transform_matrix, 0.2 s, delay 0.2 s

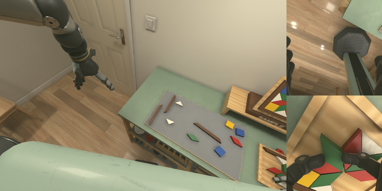R 238 -713 26, -2 4 -100, -34 94 4, 22, tips 0 -22 129, 23 87 142, 0 18 131, -23 91 138. L 426 286 321, 0 0 -100, 0 -100 0, 126, tips 0 76 145, 23 -74 147, 0 -74 147, -23 -74 147. Base. Camera 125 11 728, 57 10 -82, 17 -99 0
right matrix: -0.941 -0.338 -0.017 0.238 -0.338 0.940 0.041 -0.713 0.003 0.044 -0.999 0.026; gripper: 0.022; thumb: 0.000 -0.022 0.129; index: 0.023 0.087 0.142; middle: 0.000 0.018 0.131; ring: -0.023 0.091 0.138
left matrix: 1.000 0.000 -0.002 0.426 0.000 -1.000 0.001 0.286 -0.002 -0.001 -1.000 0.321; gripper: 0.126; thumb: 0.000 0.076 0.145; index: 0.023 -0.074 0.147; middle: 0.000 -0.074 0.147; ring: -0.023 -0.074 0.147
base: 0.000 0.000 0.000

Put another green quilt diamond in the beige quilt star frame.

right matrix: -0.941 -0.338 -0.017 0.239 -0.338 0.940 0.040 -0.713 0.003 0.044 -0.999 0.025; gripper: 0.025; thumb: 0.000 -0.023 0.129; index: 0.023 0.087 0.141; middle: 0.000 0.019 0.131; ring: -0.023 0.092 0.139
left matrix: 1.000 0.000 -0.001 0.426 0.000 -1.000 0.000 0.286 -0.001 0.000 -1.000 0.321
